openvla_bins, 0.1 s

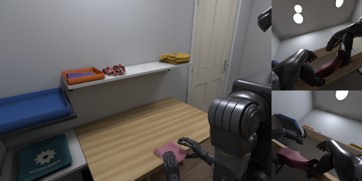R 286 365 933, -79 18 58, -34 -93 -16, 91, tips 15 -6 125, 21 100 126, 4 100 125, -13 100 122, -28 99 105. L 206 408 894, -5 -27 96, 6 96 27, 77, tips 15 -2 124, 21 -93 126, 4 -93 125, -13 -92 122, -28 -93 108. Base. Camera 1493, -5 -94 -35

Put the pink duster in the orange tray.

128 129 128 127 129 128 232 128 128 128 128 126 128 128 127 128 128 128 128 128 128 128 128 127 128 124 128 128 189 128 125 128 128 129 128 128 129 128 128 130 128 129 130 129 128 128 128
